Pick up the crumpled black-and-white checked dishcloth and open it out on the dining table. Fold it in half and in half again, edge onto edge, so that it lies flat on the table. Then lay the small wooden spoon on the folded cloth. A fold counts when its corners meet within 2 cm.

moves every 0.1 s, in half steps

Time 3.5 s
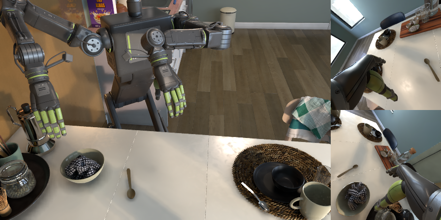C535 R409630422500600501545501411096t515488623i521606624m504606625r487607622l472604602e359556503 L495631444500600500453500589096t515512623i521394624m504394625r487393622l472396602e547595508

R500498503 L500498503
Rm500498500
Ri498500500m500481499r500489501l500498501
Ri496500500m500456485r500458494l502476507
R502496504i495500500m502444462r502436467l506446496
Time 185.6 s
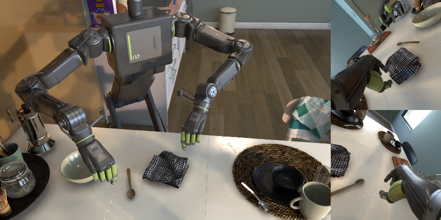C535 R449670401502600498573497432017t515524624i515569626m506543574r490540566l478539560e371625466 L515681448490598482545521587015t515474624i515433625m507456574r490460566l479461560e578623536

R560522568494502492500
R565524572492502491500e502516504
R565526572492500491500
R566526574492500491500
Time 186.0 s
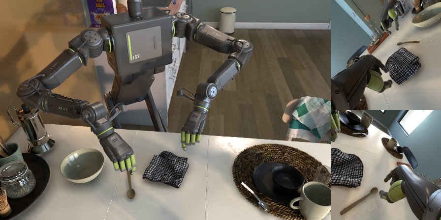C535 R463675415508599492572489431017t515524624i515569626m506543574r490540566l478539560e371629468 L515681448490598482545521587015t515474624i515433625m507456574r490460566l479461560e578623536

R565526572494502492500
R566526571494502492500
R564532567492502494500
R560540563494502495500
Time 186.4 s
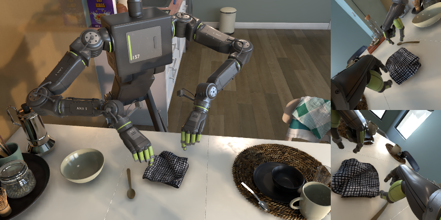C535 R477682430513598487570481431017t515524624i515569626m506543574r490540566l478539560e377639468 L515681448490598482545521587015t515474624i515433625m507456574r490460566l479461560e578623536

R547546547
R534548531498500499500
R518542515
R505530507
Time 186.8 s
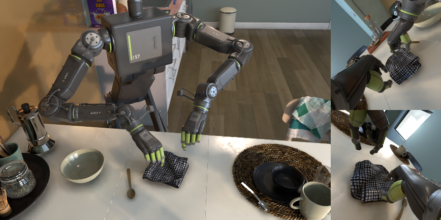C535 R485692437515598485570479431017t515524624i515569626m506543574r490540566l478539560e384648471 L515681448490598482545521587015t515474624i515433625m507456574r490460566l479461560e578623535

R499514502
hold
hold
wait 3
R498496499
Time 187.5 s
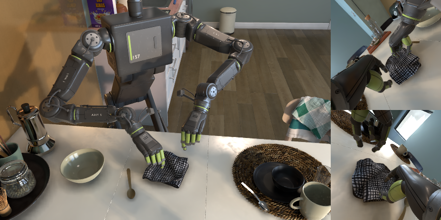C535 R485694437515598485570479431017t515524624i515569626m506543574r490540566l478539560e384649471 L515681448490598482545521587015t515474624i515433625m507456574r490460566l479461560e578623536

hold
hold
hold
R500502503
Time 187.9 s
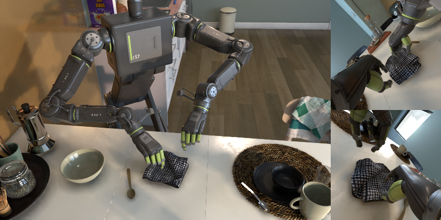C535 R484694437515598485570479431017t515524624i515569626m506543574r490540566l478539560e384649471 L515681448490598482545521587015t515474624i515433625m507456574r490460566l479461560e578623536

R502506504
R502506510
R503502513
R504500514
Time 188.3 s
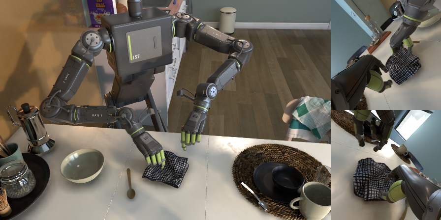C535 R485695438515598485570479431017t515524624i515569626m506543574r490540566l478539560e384650472 L515681448490598482545521587015t515474624i515433625m507456574r490460566l479461560e578623536

R504498514
R503498515
R503500513
R504500508t500500501
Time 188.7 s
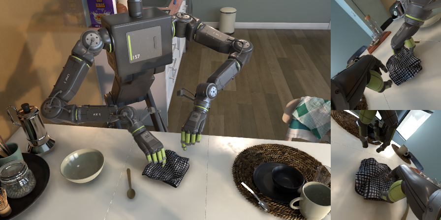C535 R485695441515598485570479431017t515524624i515569626m506543574r490540566l478539560e384651472 L515681448490598482545521587015t515474624i515433625m507456574r490460566l479461560e578623536

R502498504
hold
hold
R499480502t500494500i500505500
R498462499500502500500t500487500i500510500e499480486
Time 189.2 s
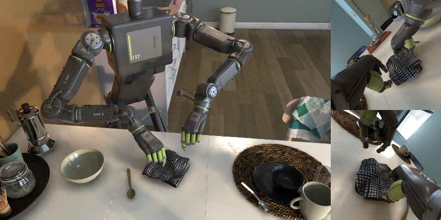C535 R486694441515598485570479431018t515524625i515570626m506543574r490540566l478539560e384650472 L515681448490598482545521587015t515474624i515433625m507456574r490460566l479461560e578623536

R490460487505510504500
R479470475512518507500t500493500
R470482467517524511500t500499500
R465490461518526513500
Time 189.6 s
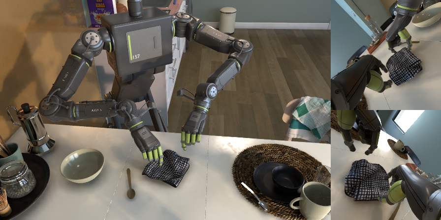C535 R481688436508599491562488422033t515513625i515579626m506543574r490540566l478539560e385646468 L515681448490598482545521587015t515474624i515433625m507456574r490460566l479461560e578623536

R465496461518526513500
R468500463518524513500
R475514474512518510500
R483526483508512506500
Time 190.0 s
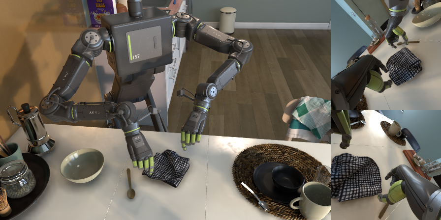C535 R474689429499600503548503412033t515514625i515579626m506543574r490540566l478539560e387644466 L515681448490598482545521587015t515474624i515433625m507456574r490460566l479461560e578623536

R491532495
R496530502
R499520510
R500508516
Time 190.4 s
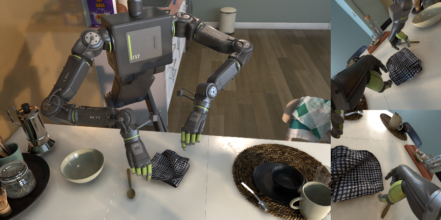C535 R473696428498600505546505411033t515514625i515579626m506543574r490540566l478539560e387646467 L515681448490598482545521587015t515474624i515433625m507456574r490460566l479461560e578623536

R502498517
R500496516
R498496514
R497496516
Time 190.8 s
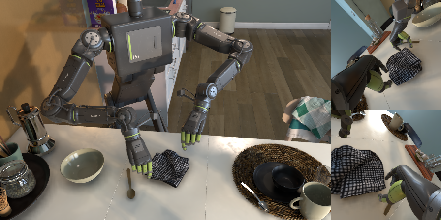C535 R473695431498600505546505411033t515514625i515579626m506543574r490540566l478539560e387647468 L515681448490598482545521587015t515474624i515433625m507456574r490460566l479461560e578623536

R498494514
R500494513
hold
R499498504
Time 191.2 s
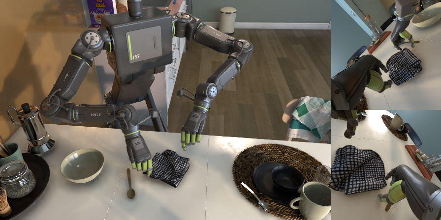C535 R473695434498600505546505411033t515514625i515579626m506543574r490540566l478539560e386647468 L515681448490598482545521587015t515474624i515433625m507456574r490460566l479461560e578623536

hold
hold
R501498493 L502508510500502500500
R500496484 L503520515
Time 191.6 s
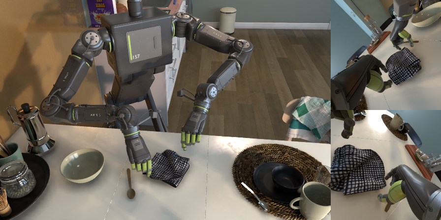C535 R472695432498600505546505411033t515514625i515579626m506543574r490540566l478539560e386647468 L515682449490598482546521586015t515474624i515433625m507456574r490460566l479461560e578623536

R498484480 L504528517500502500500
R494468479 L503530515
R483452473499498502500 L502526510
R473440467497494500500e477460486 L501520506
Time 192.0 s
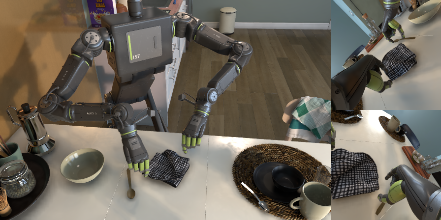C535 R470688427497600504547505412033t515514625i515579626m506543574r490540566l478539560e386644467 L516688451490598482546521586015t515474624i515433625m507456574r490460566l479461560e578627538

R459440453498486499500 L497514503
R446448440498478499500 L499508502
R440452429497474497500 L499504502
R437454426497474497500 L500506503
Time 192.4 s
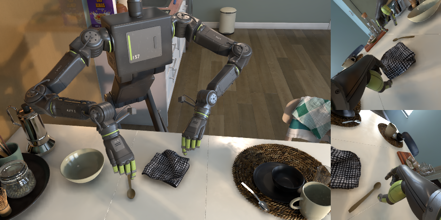C535 R459677413499600502561503420033t515514625i515579626m506543574r490540566l478539560e377634466 L515691452490598482547521586015t515474624i515433625m507456574r490460566l479461560e578628538

R438456428497474497500 L500506503
R443460434497476497500 L502504501
R459470450496482499500 L502502501
R472480468497486500500
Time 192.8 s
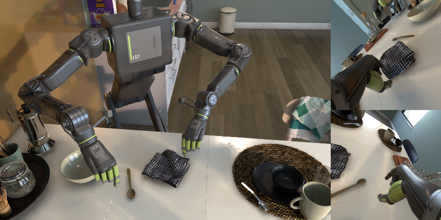C535 R448670399500600500572500431033t515514625i515579626m506543574r490540566l478539560e373628466 L515692451490598482546521586015t515474624i515433625m507456574r490460566l479461560e577629538

R486486486
hold
hold
L500498503
hold
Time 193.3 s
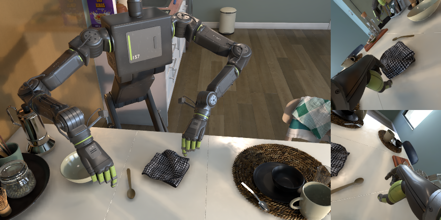C535 R447669398500600500573500432033t515514625i515579626m506543574r490540566l478539560e373627466 L515692451490598482546521586015t515474624i515433625m507456574r490460566l479461560e577629538

hold
hold
R502500504
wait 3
L500504503
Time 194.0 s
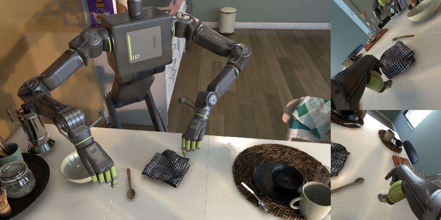C535 R447670398500600500573500432033t515514625i515579626m506543574r490540566l478539560e373627466 L515692451490598482546521586015t515474624i515433625m507456574r490460566l479461560e577629538

L500514503
L500522503
L500522503
L502510504
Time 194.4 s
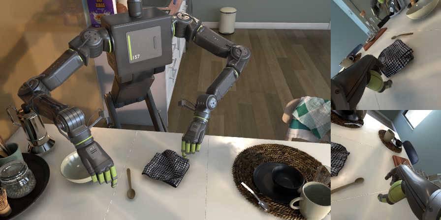C535 R447670398500600500573500432033t515514625i515579626m506543574r490540566l478539560e373627466 L515696452490598482547521586015t515474624i515433625m507456574r490460566l479461560e576632538

L502498504
hold
L502500501
L502502501
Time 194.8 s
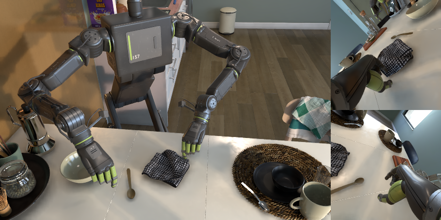C535 R447669398500600500573500432033t515514625i515579626m506543574r490540566l478539560e373627466 L516696452490598482546521586015t515474624i515433625m507456574r490460566l479461560e576632538

L500502503
L500500503
hold
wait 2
L499500502
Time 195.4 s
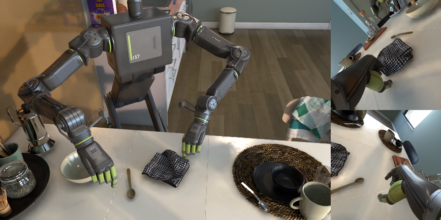C535 R447669398500600500573500432033t515514625i515579626m506543574r490540566l478539560e373627466 L516697452490598482546521586015t515474624i515433625m507456574r490460566l479461560e576632538

L499502502
L500502500
L502502501
L500502503
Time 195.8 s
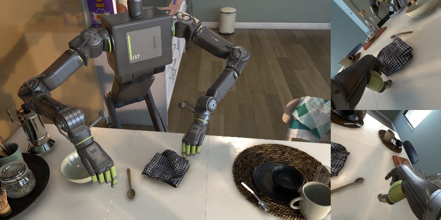C535 R447669398500600500573500432033t515514625i515579626m506543574r490540566l478539560e373627466 L515698451490598482546521586015t515474624i515433625m507456574r490460566l479461560e576633538

L500502503
hold
hold
L500500503
hold
L499502502
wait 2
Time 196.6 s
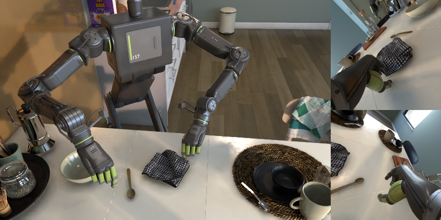C535 R447669398500600500573500432033t515514625i515579626m506543574r490540566l478539560e373627466 L515699451490598482546520586014t515474624i515433625m507456574r490460566l479461560e576633538

hold
hold
Lt500499500
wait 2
L500502500t500496500i500504500
L498502499
L498502499t500496500i500504500
L498502499t500497500i500504500
